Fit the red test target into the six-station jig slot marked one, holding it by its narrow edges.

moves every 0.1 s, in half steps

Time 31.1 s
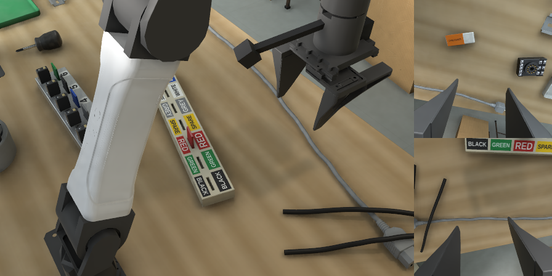C545 R526615378497600499445500583075 L443617501499600498445501583075

R500500500500500500466
R491500501501502498500
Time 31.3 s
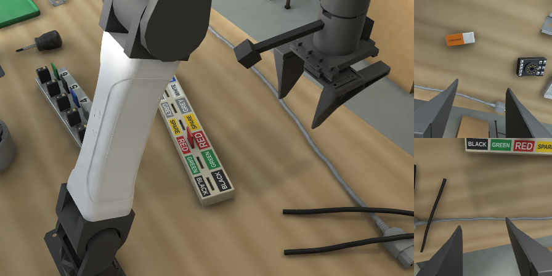C545 R525615378497600499445500583058 L443617500499600498445501583075

R479500504502504496500
R453500508504508491500
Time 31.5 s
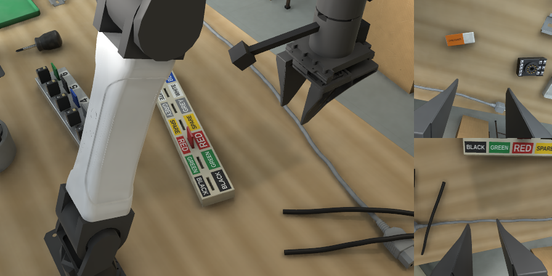C545 R523616378498600499446500584041 L443617500499600498445501583075

R426498516506510485500
R407498519509514480500
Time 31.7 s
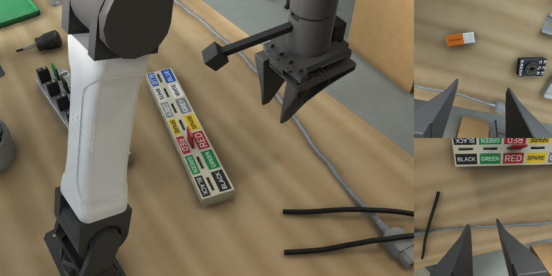C545 R515616380503600501449501586041 L443617500499600498445501583075

R398502519511516479500
R394512518511518481500
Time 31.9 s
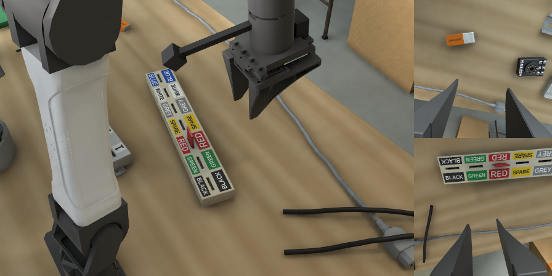C545 R505617382510599505454500589041 L443617501499600498445501583075

R395522516508518482500
R406530512508516482500
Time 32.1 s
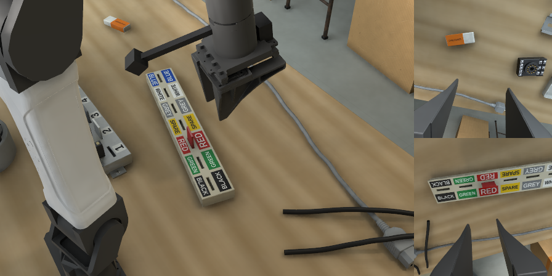C545 R495619384516598507459500591041 L443617500499600498445501583075

R423534506507514483500
R448532504506510487500
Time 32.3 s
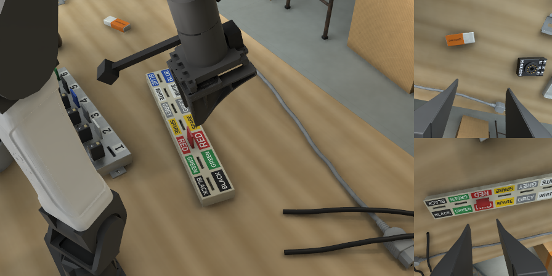C545 R488622384521597508463500593041 L443617501499600498445501583075

R470528504504508491500
R486518503
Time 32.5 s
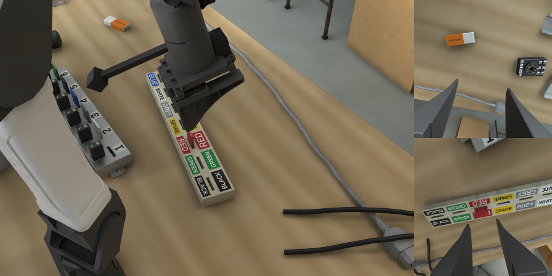C545 R486625385524597509465500594041 L443617500499600498445501583075

hold
R498502499
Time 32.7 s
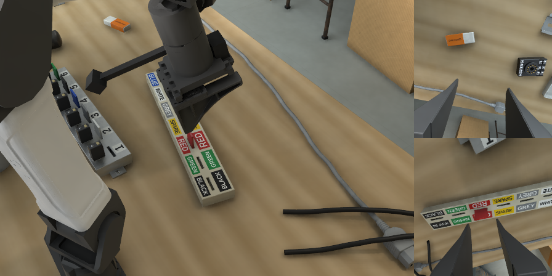C545 R486625385524597509465500594041 L443617500499600498445501583075

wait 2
R503504499499500497500
R507514499497500497500
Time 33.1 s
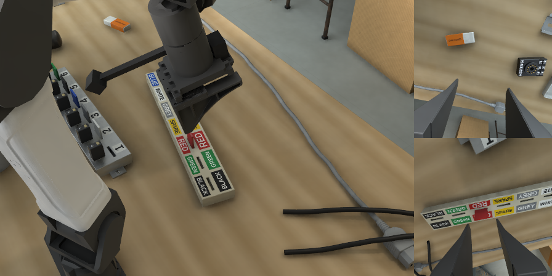C545 R486626385524597509465500594041 L443617500499600498445501583075

R509524499495500496500
R506534501493502495500
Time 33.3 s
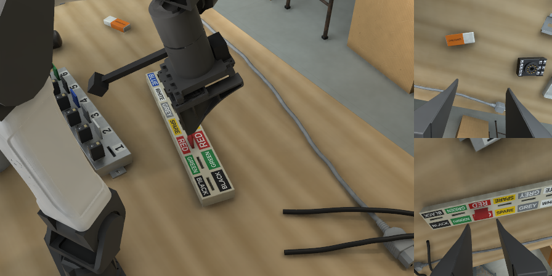C545 R486626385525596508465501594041 L443617500499600498445501583075

R504534502493502495500
R502532501
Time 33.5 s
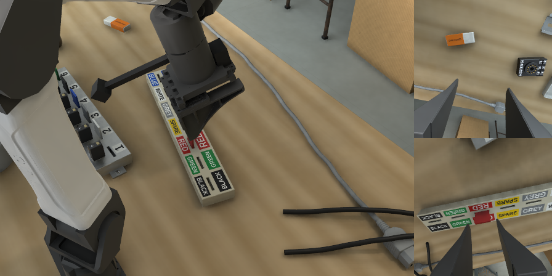C545 R487629385527596506466503594041 L443617501499600498445501583075

R502526501
R501520498
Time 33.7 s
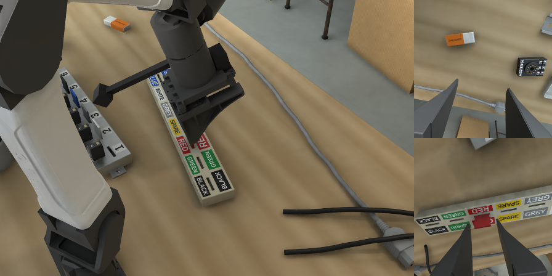C545 R487632385527596505466504594041 L443617501499600498445501583075

R501514498
hold
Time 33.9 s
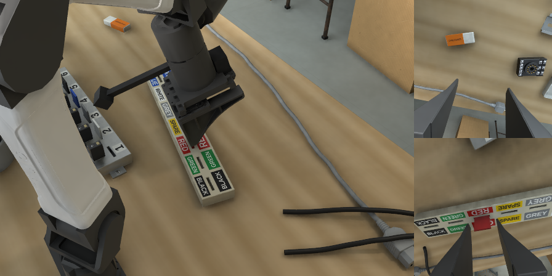C545 R487633385527596506466504594041 L443617501499600498445501583075

hold
R499506497498500499478
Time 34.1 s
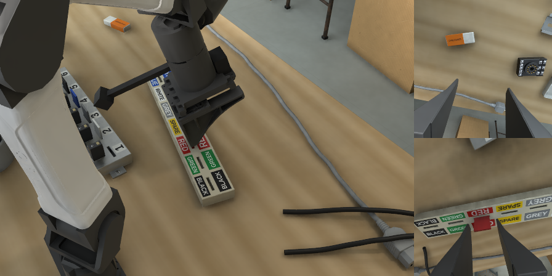C545 R487633385527596506466504594041 L443617501499600498445501583075

hold
R501506498
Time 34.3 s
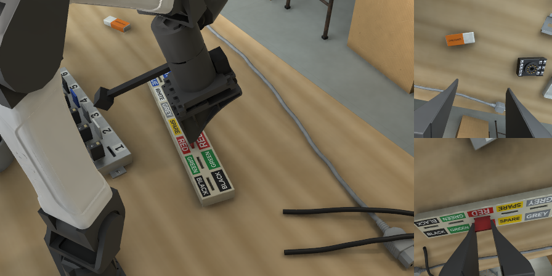C545 R487633385527596506466504594024 L443617500499600498445501583075

hold
hold
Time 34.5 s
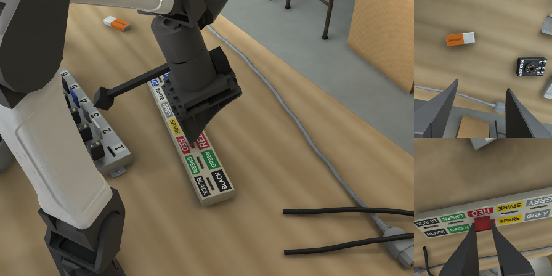C545 R487633385527596506466504594024 L443617501499600498445501583075

R501506498498500499492
hold
hold
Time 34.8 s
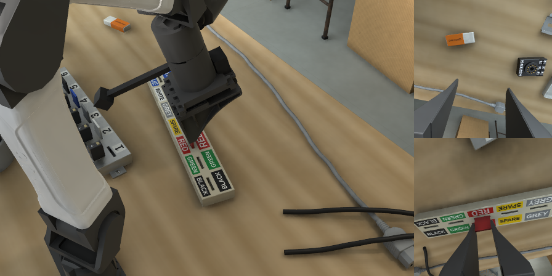C545 R487633385527596506466504594024 L443617501499600498445501583075

R502490501
R502472501501500498500
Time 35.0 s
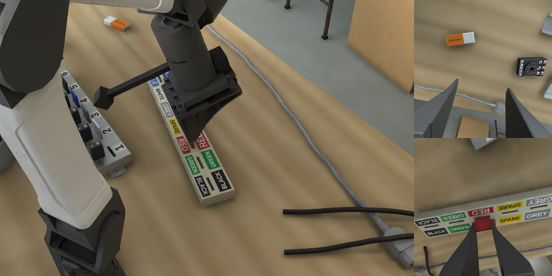C545 R487632385527596505466505594024 L443617500499600498445501583075

R497454501503496499500
R487446501503492499500
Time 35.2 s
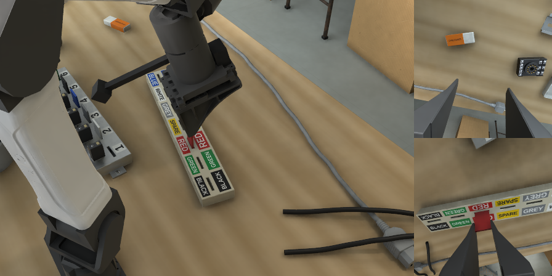C545 R487628385527596506465504594024 L443617501499600498445501583075

R456452496501486498500
R423464491499482497500
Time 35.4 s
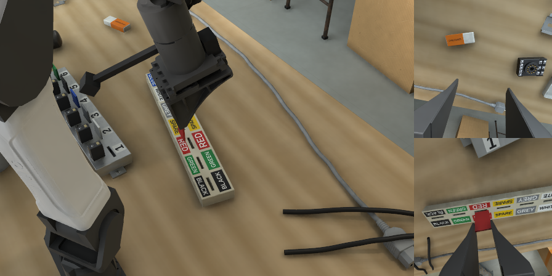C545 R484625385527596507462504592024 L443617500499600498445501583075

R401478488501478498500
R397494486501478498500
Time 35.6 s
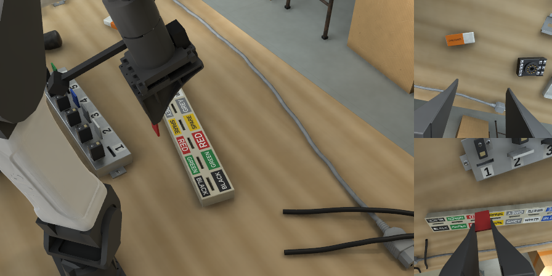C545 R472622385527596511453503588024 L443617501499600498445501583075

R406508486498482499500
R420514489498486499500
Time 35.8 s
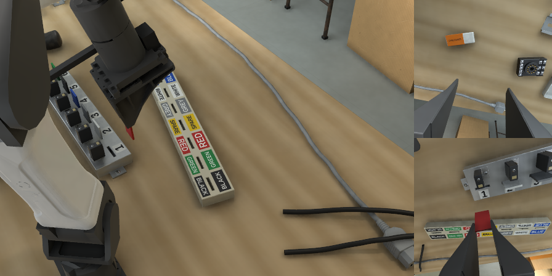C545 R463623384526596513448503585024 L443617501499600498445501583075

R445520491499490497500
R472524490
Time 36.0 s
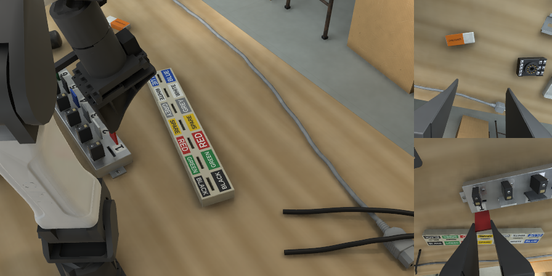C545 R458625383526596513445504583024 L443617501499600498445501583075

R488518493498500499500
hold
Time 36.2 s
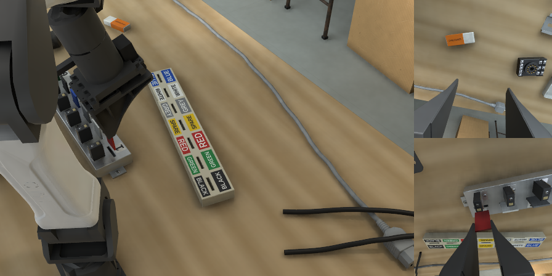C545 R457626383526596513445504583024 L443617501499600498445501583075

hold
R498504499504500502500
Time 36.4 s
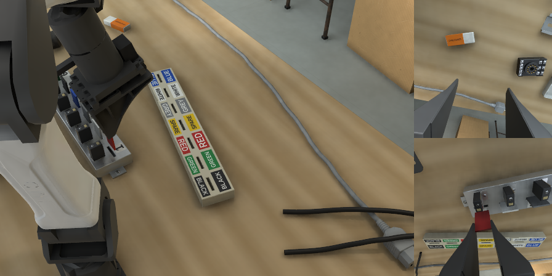C545 R457626383526596513445504583024 L443617500499600498445501583075

R496506498507500503500
R494506498507500505500
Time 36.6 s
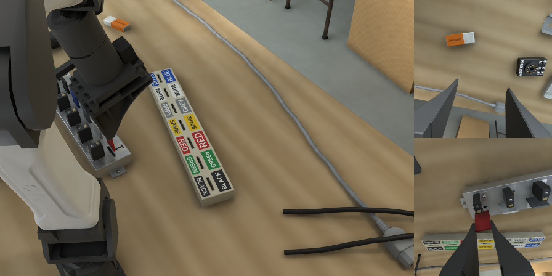C545 R457627383525596515445502584024 L443617501499600498445501583075

R496506498507500505500
R498508499
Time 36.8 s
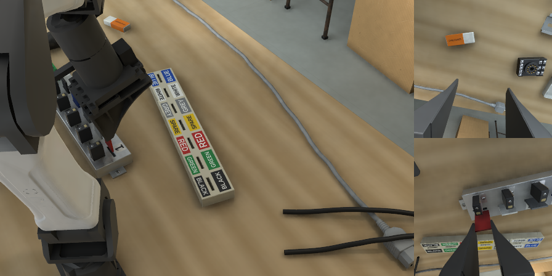C545 R457627383524596516445499584024 L443617500499600498445501583075

R501510498502500501500
hold
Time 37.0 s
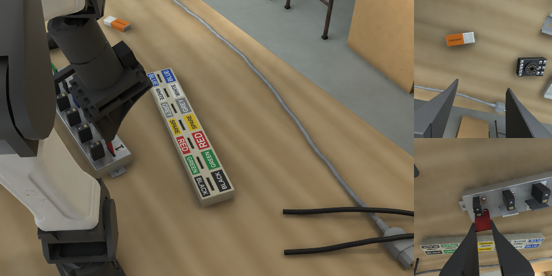C545 R457628382524596517445499584024 L443617501499600498445501583075

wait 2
R502504496497500501500
R504506495496500500500
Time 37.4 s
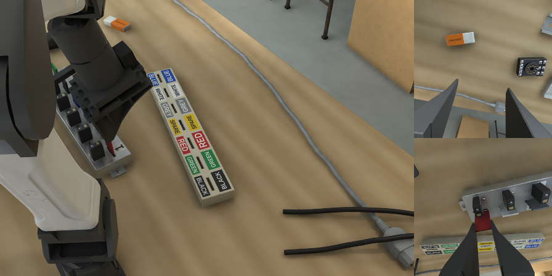C545 R457628382524596516445499584024 L443617501499600498445501583075

R503510493494500499500
R502514490491500501500
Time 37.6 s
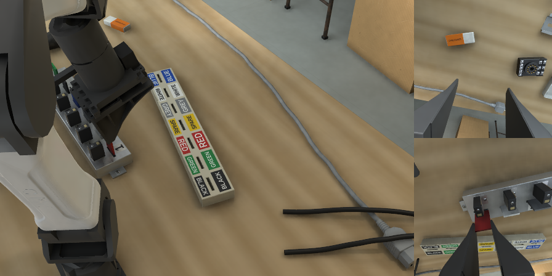C545 R457629382524596515445500584024 L443617500499600498445501583075

R503516484489500500500
R503518477487500501500
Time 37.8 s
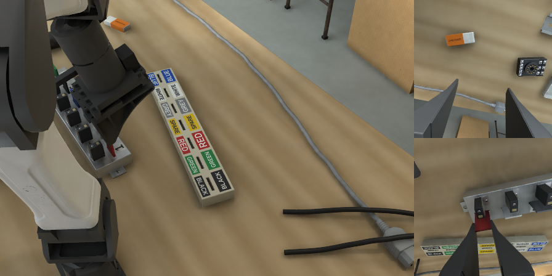C545 R457629382524596514445502584024 L443617501499600498445501583075

R501516477
hold
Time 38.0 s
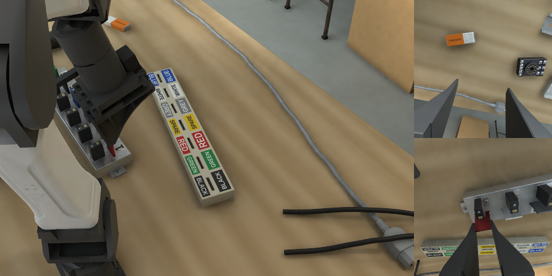C545 R457630382524596513446502584024 L443617501499600498445501583075

R501510477
hold
R501510478
R502514486494500499500
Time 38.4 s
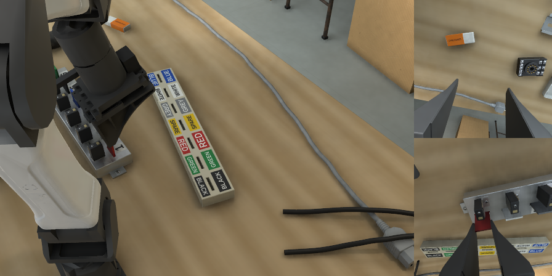C545 R457630382524596513445502584024 L443617501499600498445501583075

R501518492498500499500
R501518494
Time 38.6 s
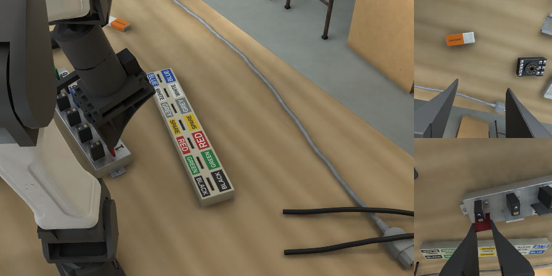C545 R457632382524596513445502584024 L443617500499600498445501583075

R501516494
R501514494
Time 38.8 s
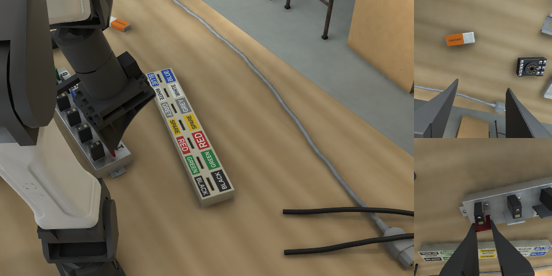C545 R457632382524596514445502584024 L443617501499600498445501583075

R503514493
R503510493
R501508492
R501506492
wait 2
R501506492496500498512
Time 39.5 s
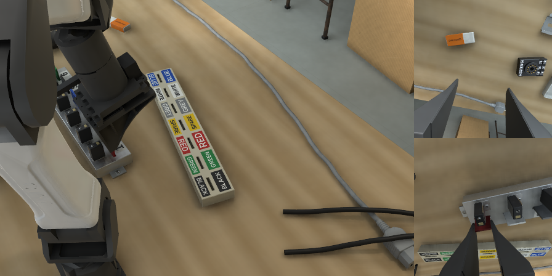C545 R457633382524596514445501584024 L443617501499600498445501583075

hold
hold
